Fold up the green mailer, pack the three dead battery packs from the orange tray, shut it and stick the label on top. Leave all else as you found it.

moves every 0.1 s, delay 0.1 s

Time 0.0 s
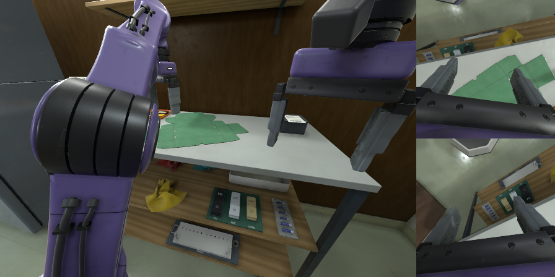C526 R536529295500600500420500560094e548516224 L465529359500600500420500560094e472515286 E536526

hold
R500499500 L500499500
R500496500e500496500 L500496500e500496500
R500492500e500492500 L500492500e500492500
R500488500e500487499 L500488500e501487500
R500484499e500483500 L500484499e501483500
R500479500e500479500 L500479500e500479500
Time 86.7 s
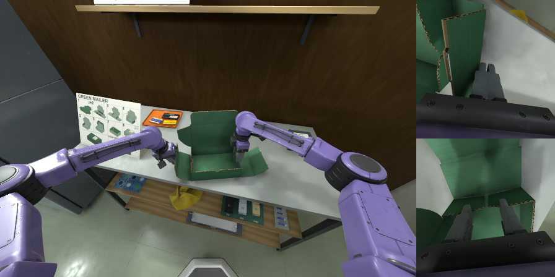C544 R536638362500600501508501400047e593580301 L458644358527595518404528497003e387577289 E500544

L515490502510502494500
L515491502510502494500
L515490503511502494500
L515491505511502496500
L515491508512502497513
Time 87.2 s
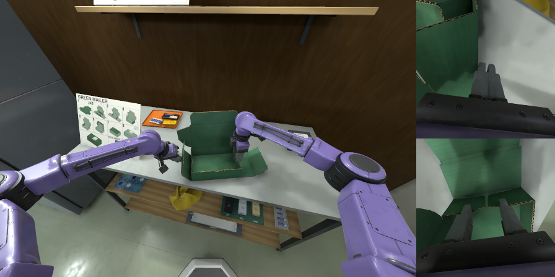C544 R536639362499600500508500400047e593580300 L464639358535588533407536504004e383578286 E500544

L516493511513502499500
L518494515513501499530
L523495518513501500500e510506510
L527495521513500500525e514506514
L531496516510500500500e517507516
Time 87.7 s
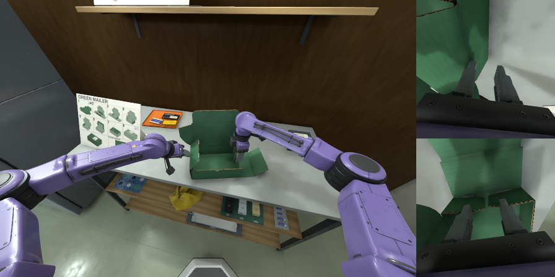C544 R536639362500600501508501400049e593581301 L471636364536579549407535513048e385579287 E500544

L531497511507500500500
L525497506
hold
hold
hold
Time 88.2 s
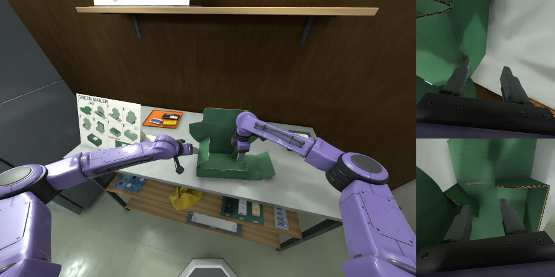C544 R538639363501600503506503400050e594580300 L478635367535575555407532516056e390580292 E500544

hold
R495510494492496502503
R496509493488495501500
R497509493486493501500
R497509493486491501503
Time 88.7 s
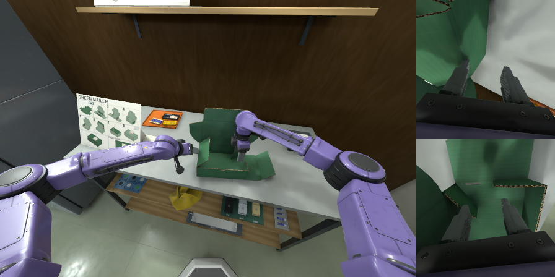C544 R538639363502600498508498400054e593580301 L479635367535575556407532516056e390580292 E500544

R498508493489489501500
R499509493491487501505e491509503
R500509492493487501500
R501510493494486502506
R501511493496486502500
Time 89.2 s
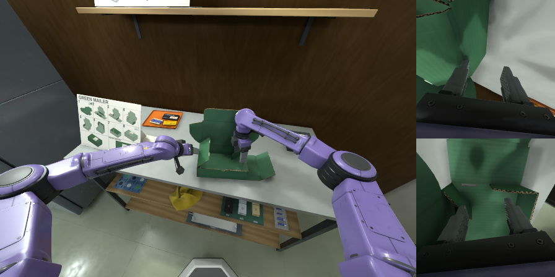C544 R539639361505599490521489403069e589581302 L479635367535575556407532516056e390581292 E500544

R501511494497487502505
R499512494499490503500
R498513495500493504500
R497514496501495504500
R497514496501496504500
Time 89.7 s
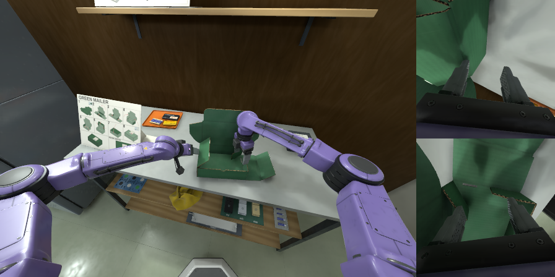C544 R540639361504600497533496406074e594582300 L479636367535575556407532516056e390581292 E500544

R497514495500497503500
R497514495499497503500
hold
hold
hold
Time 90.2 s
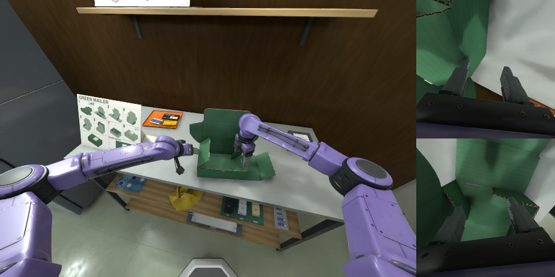C544 R541640361502600502534502406074e597583298 L479636367535575556407532516056e390581292 E500544

L507501503500501499500
L507500503
L507500504500502499500
L507500504500502498503
L506500504500502498500
L506500504500502498500
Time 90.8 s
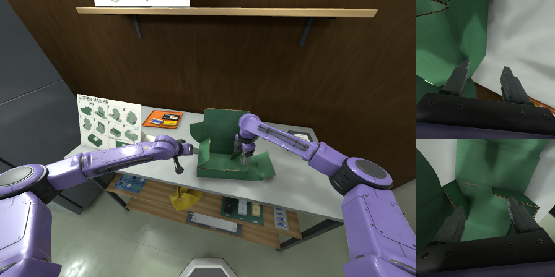C544 R540640361502600502534501406074e597583298 L479635367537575555407532518056e390580292 E500544

L505500504500502499500
L505500505500502499500
L505500505500502499500
L505499505
L504499504500502498500
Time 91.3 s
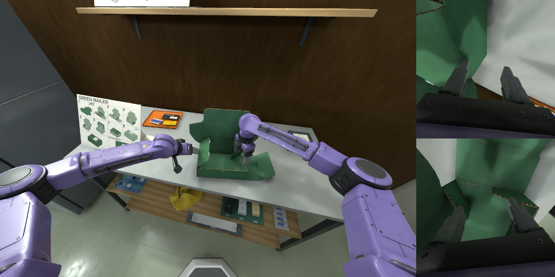C544 R540640361501600502534501406074e597583298 L479636368539575553408532522057e390580292 E500544

L504499504
L503499505500502499500
hold
L503499505500502499500
L503499504
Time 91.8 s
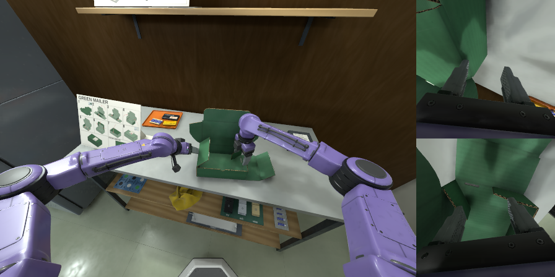C544 R540640360501600502534501406074e597583298 L478635368541576551409532525057e389580292 E500544

R496513496 L503499504500502498500
L502499504
L502499505500501498500
L501498505500501499500
L501498505500502499500
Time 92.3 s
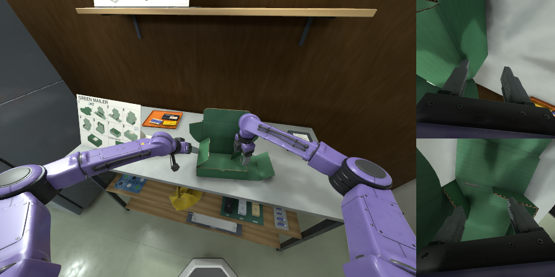C544 R540640361501600502534501406074e596583298 L478636369543575550410532529058e389580292 E500544

L502498505500502499497
L504497505500501499497
L505496505
L507493506e505502504
L507494506e506501505
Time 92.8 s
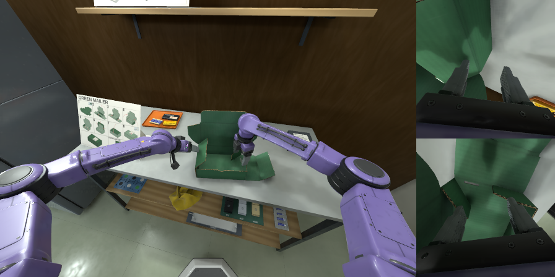C544 R539640360501600500535500406073e596583299 L480634370544575549411533531056e390580292 E500544

L509497506
L510499506
L511502506
L512506507500500500505
L514510506
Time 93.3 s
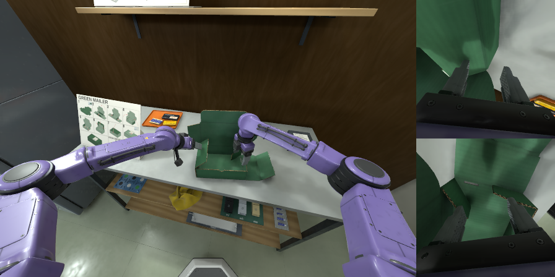C544 R539640360501600500535500406073e596583299 L483632372544575549411533530056e393580295 E500544

L515511506500500500505
L517508503
L518505501
L513503500
hold
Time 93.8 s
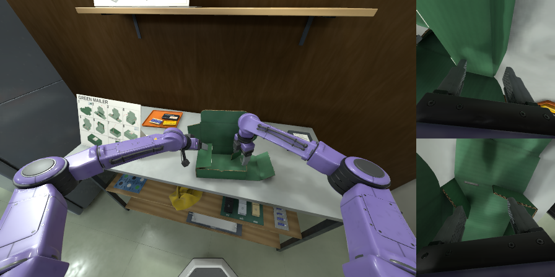C544 R539640360501600500535500406074e596583299 L490635373545575549411533531065e398580298 E500544

hold
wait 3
L500501501
L500501500
hold
hold
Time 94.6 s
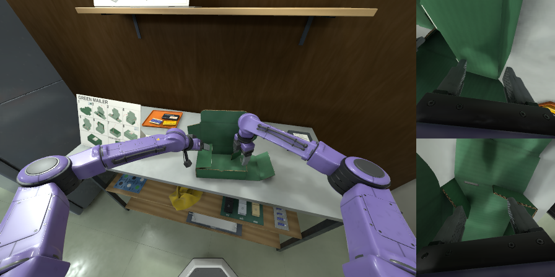C544 R539640360501600500535500406074e596583299 L491635373545575549411533531065e399580299 E500544

hold
L500506500500499502497
L501510499500497504500e505503503
L501513498500495506500e507503504
L501513498500495507497
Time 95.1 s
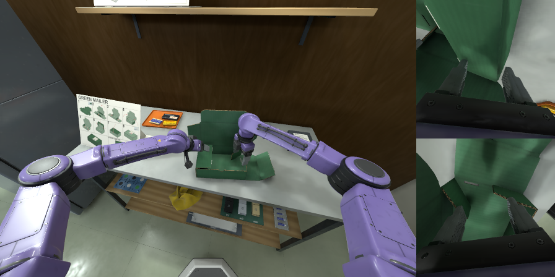C544 R539639360501600500535500406074e596583299 L492636372541576550409530529062e400580299 E500544

L501512498500495507500
L499511499500495507496
L498510500500495507500
L498510500500496508496
L498511501500496508500
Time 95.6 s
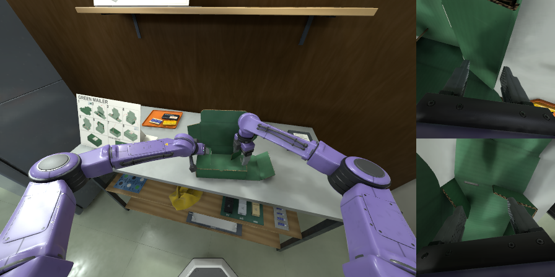C544 R539639360501600500535500406074e595583299 L491641371528580554404520521051e404580302 E500544

L498511501501495507494
L497511501501495507500
L496510501500495507494
L495509501500496507500
L494509501500496506491
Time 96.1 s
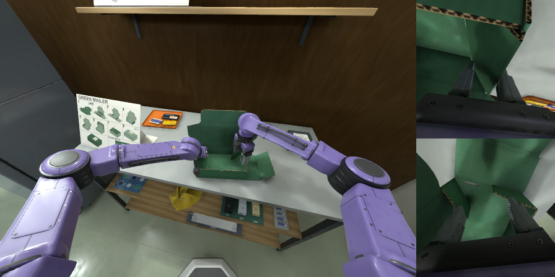C544 R539639360501600500535500406074e595583299 L490645371516581556402510514040e408580303 E500544

L494509501500496506500
L494510501500496505492
L494510502500497505500e506506502
L493511502500497505493e504507501
L494511502499498504490e503503501
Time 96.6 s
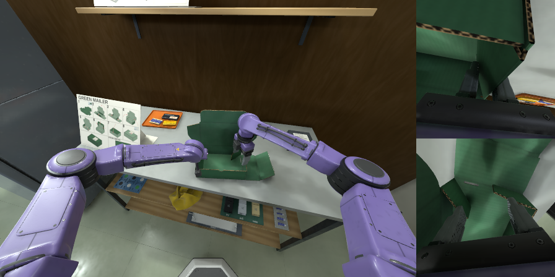C544 R539640360501600500536500407074e595583299 L488647371507581558400503509025e411580305 E500544

L495510502499499503490e503503501
L497508502499500502490e503503501
L498507502499500501490e503503501
L498507502499500501491e502500501
L499507502499500502492e503501501
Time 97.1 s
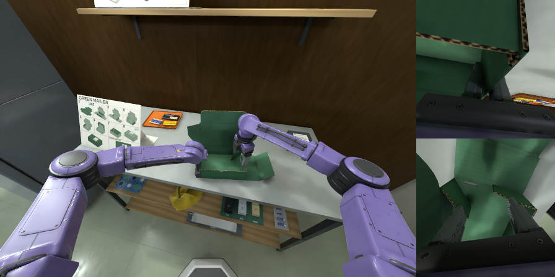C544 R539640360501600500536500407074e595583299 L487649371506581558400502508016e411581305 E500544

L499506502499500502492
L499506502499500502492
hold
hold
hold
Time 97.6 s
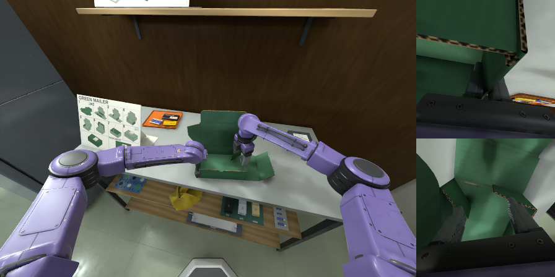C544 R539640360501600500536500407074e595583299 L487649371505582558400501508014e411581305 E500544

hold
hold
hold
hold
hold
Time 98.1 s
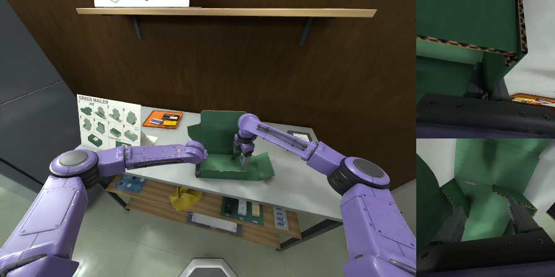C544 R539640360501600500536500407074e595583299 L487649371504582558400500507014e412581305 E500544

hold
hold
hold
hold
hold
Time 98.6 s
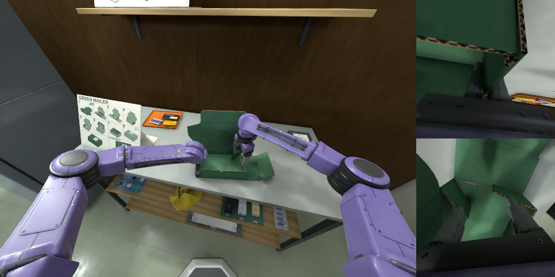C544 R539640360501600500536500407074e595583299 L487649371504582558400500507013e412581305 E500544

hold
hold
L499506502500500503500
L498506502500500506510
L496507502500500510500
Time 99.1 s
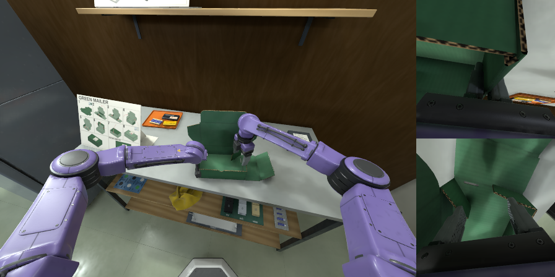C544 R539640360501600500536500407074e595583299 L487649371503582558400499507013e412581305 E500544

L496507502500500511500
L495504502500500510500
L495504502500500508500
L495508502500500506500
L496513502500500503500
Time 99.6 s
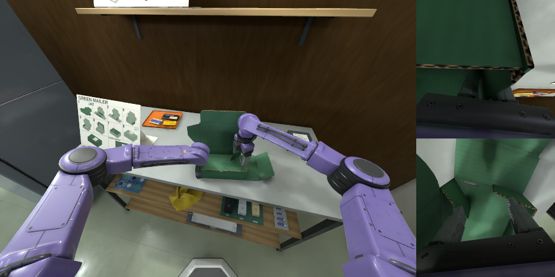C544 R539640360501600500536500407074e595583299 L485650370492581558401485507024e416580307 E500544

L497515502500500502494
L497517502
L497518502
L497520502
L497520503501500501497
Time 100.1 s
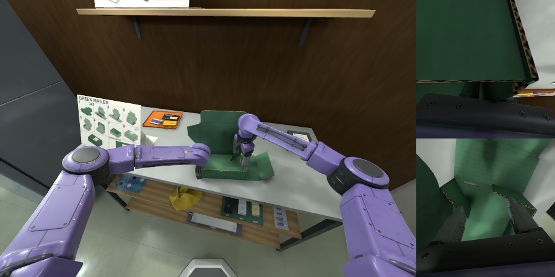C544 R539640361501600500536500407073e595583300 L485652371491581557402484508021e418580308 E500544

L497519503
hold
L497518503502500501500
hold
hold
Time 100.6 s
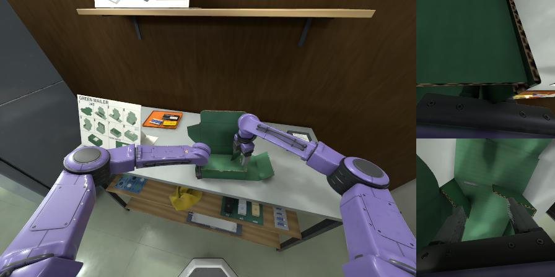C544 R539640361501600500536500407073e595583300 L485652371491582556402484507021e418580308 E500544

hold
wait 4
L498511504503501500500e497508499
L498505504
L498500504503501499500
L498495504
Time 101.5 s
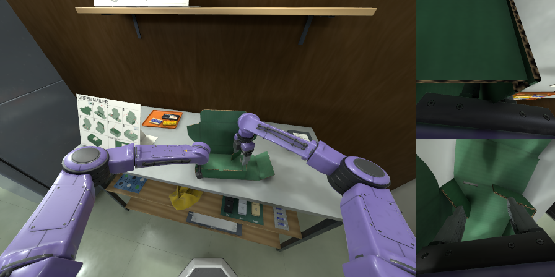C544 R539639360501600500536500407073e595583299 L485651370491583555401484507021e418580307 E500544

L498495504504501501500
L497498504503501503500
L497505504
L497510503502500503500
L497514503
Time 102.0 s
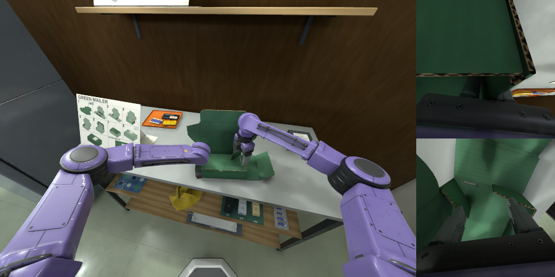C544 R539639360501600500536500407073e595583299 L485650370491581557402483508020e417579307 E500544

L497517503
L497520503
L497522503
L497522503
hold
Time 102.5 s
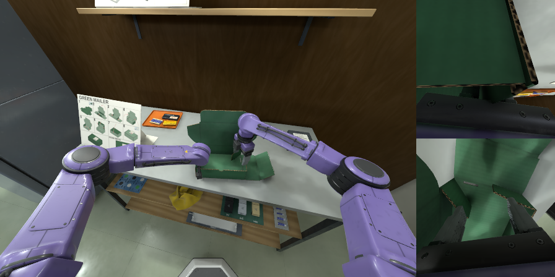C544 R539639361501600500536500407073e595583300 L485652371491582557402483508021e418579308 E500544

hold
hold
hold
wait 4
L498513504503499500500e498509499
L499507504502499498500
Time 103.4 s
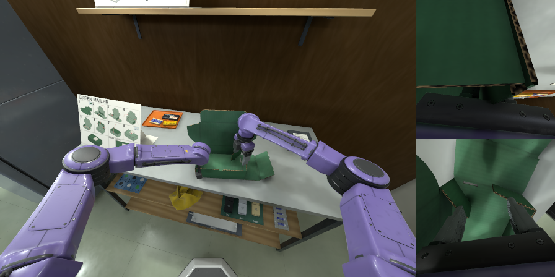C544 R539639361501600500536500407073e595583300 L485652371491582556402483508021e418580308 E500544

L500501504503500496500
L500495504503500496500
L500495505504501499500
L499498504503501502500
L498503503
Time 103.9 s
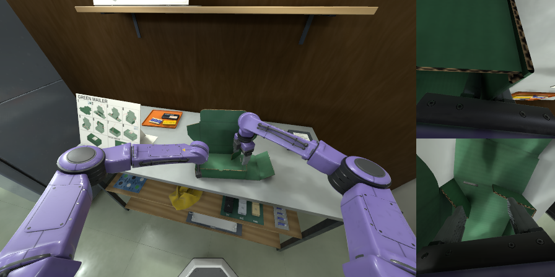C544 R539639360501600500536500407073e596582299 L485650370494582557401487507019e416579307 E500544

hold
hold
R499501502500500500500 L499502502
hold
hold
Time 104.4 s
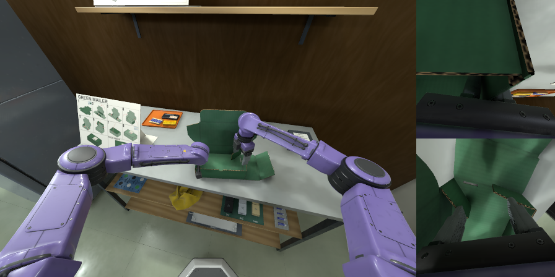C544 R539638360501600501536500407074e595582299 L485650370493581558401486508019e416578306 E500544

hold
R500503500 L500501501500500500500
hold
hold
hold
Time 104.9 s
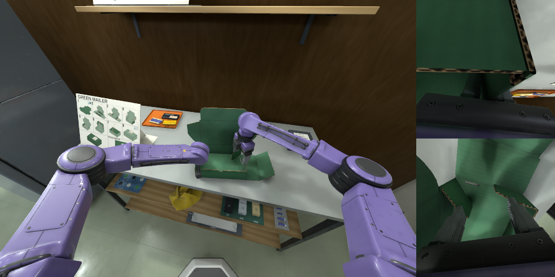C544 R539638360501600501536500407074e596582298 L485650370493581558401486508019e416578306 E500544

hold
hold
hold
L500501500500500502500
L499501500501499503497
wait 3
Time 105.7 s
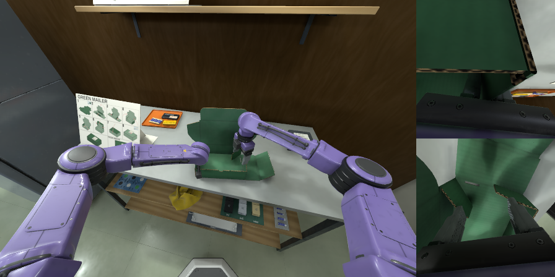C544 R539638360501600501536500407074e596582298 L485650370492581558401485507019e417578306 E500544

L500501501501500502504
hold
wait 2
L500505501
L500509500
L500513500
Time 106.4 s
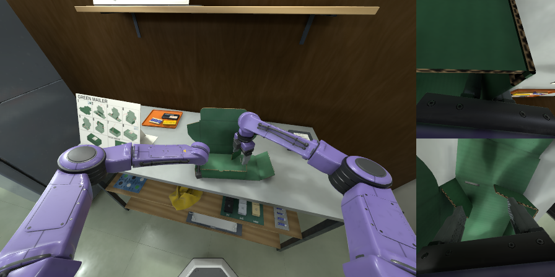C544 R539638360501600501536501407074e596582298 L485650370492581558401485508018e417578306 E500544

L499516500500499502500
L499519500
L499521500
hold
L500519501
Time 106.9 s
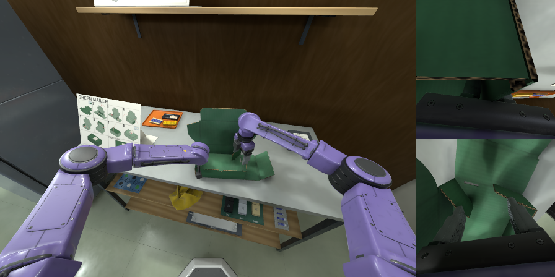C544 R539638360501600501536501407074e596582299 L485651371492582557401486507019e417579307 E500544

hold
hold
R500496502 L500516501502500502492
R500490502 L501515501502500500500
R502486502499503500500 L501514501502500499500
R505487502499507500497 L501513501502501499500
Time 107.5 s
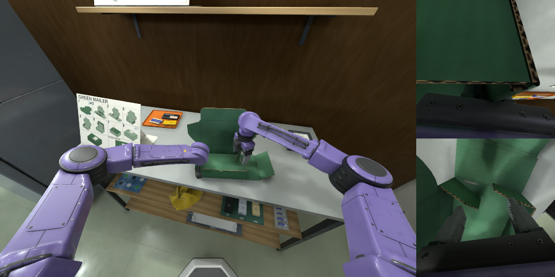C544 R539637360501600501536500407074e596581299 L485651371493582557401487507018e417579307 E500544

R509493501498513501500 L502513501502501499490
R511498501498517501496e507497496 L502512501502501499500
R513502501498520501500e508499495 L502511501502501499500
R514503501499521501495e509499495 L502510501502501499500
R514502501499522501500e509497494 L503509501502501499500
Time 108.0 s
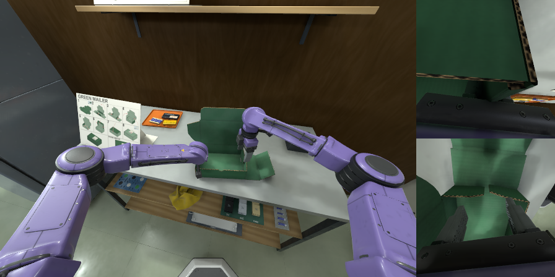C544 R542632359500600499517499401068e598578298 L486650370497583556400492506015e416579306 E500544

R513502500499522501495e509497494 L503508501502501499500
R514502500498522501500e509497494 L503507501502501499500
R514502500498521501496e508498494 L501506501502500499500
R514502500499521501500e509498494 L501506501
R514502500499521501495e509498494
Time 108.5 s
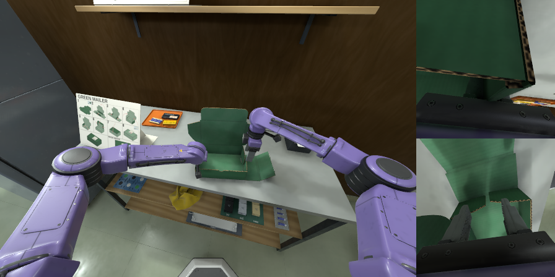C544 R548633359498600497482497402054e602577295 L486651370501583556400497507014e414579305 E500544

R513502499499522501500e509498493 L501506501502500501500
R514502500499522501495
R513502500499522501500
R514502500498521501496
R514502500498521501500
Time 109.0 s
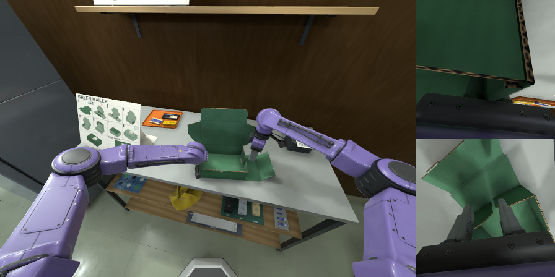C544 R554634358495600498450496413044e606576291 L487651370502583556400498507013e413579305 E500544

R514502500499521501495
R514502499499522501500e509499492
R513502499499522501495e508501493
R513502500499522501500
R513502500499521501496
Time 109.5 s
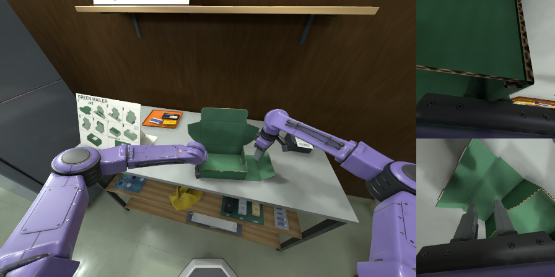C544 R560634357493600498424493435030e610575288 L487651370502583556400498507013e413579305 E500544

R514502500499521501500
R514502500498521501495
R514501500498522501500
R514502500498522501495
R514502500499522501500e508501491
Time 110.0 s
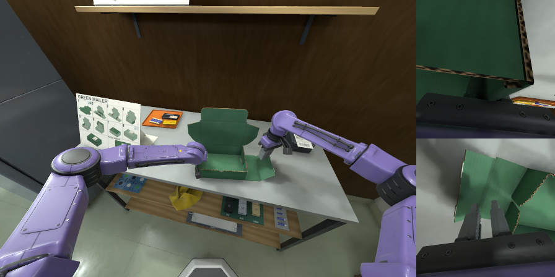C544 R566635357491600499407491464021e613574285 L487651370502583556400498507013e413579305 E500544

R514502500499521501496e507501492
R513502500499520501500e507502492
R512501500499519501497
R510502500499515501500
R507502500499511501500
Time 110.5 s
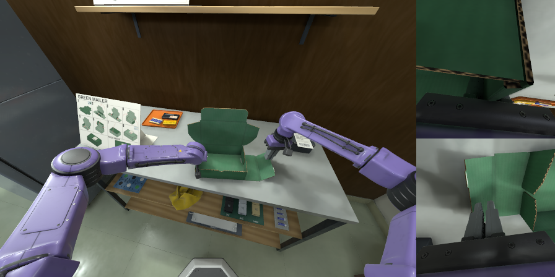C544 R573635356489599501401489499008e617574281 L487651370503583556400498507013e413579305 E500544

R504501501500506500500
R502501501500503500500
hold
hold
hold
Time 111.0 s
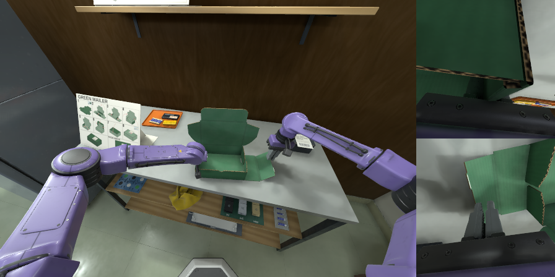C544 R574636356489599502401489507008e617574280 L487651370503583556400498507013e413579305 E500544

hold
R501500500
R501499498
hold
R501500499
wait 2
R511503500500501502503
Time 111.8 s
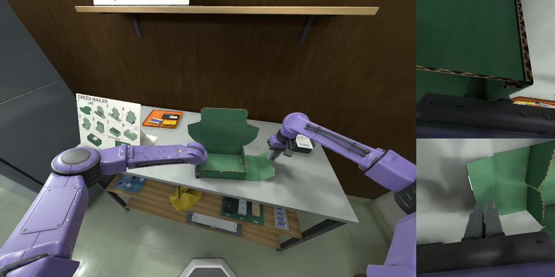C544 R574635355489599502401489507008e618574279 L487651370503583556400498508013e413579305 E500544

R522505500500501504503
R530512499499501505503
R530518499499501504496
R521527499
R511532500e501512498
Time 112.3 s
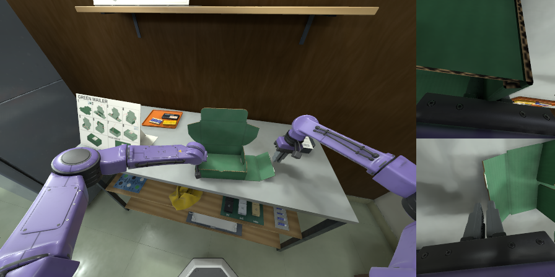C544 R583638354484599501402484508005e620575276 L487651370503583556400498508013e413579305 E500544

R501535501500500498500e497513503
R494533502
R486526503500500498500
R480519504500500498500
R475510506
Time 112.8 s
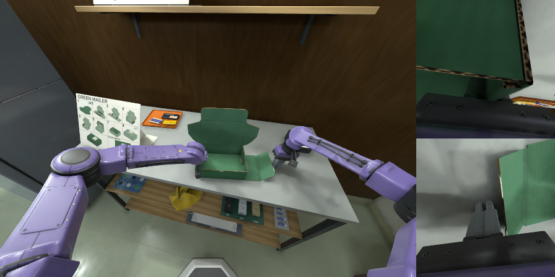C544 R583652355485599501402485508005e619580277 L487651370503583556400498508013e413579305 E500544

R472505508
R472502508
R474501506
R479501504e492503509
R483500503
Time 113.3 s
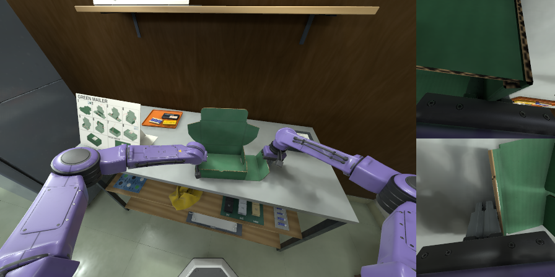C544 R572655357486599501401486509005e614580284 L487651370503583556400498508013e413579305 E500544

R489496502501500502500
R491490502503500504500
R491486502505500506500
R491485502506500506500
R490486502507499506500
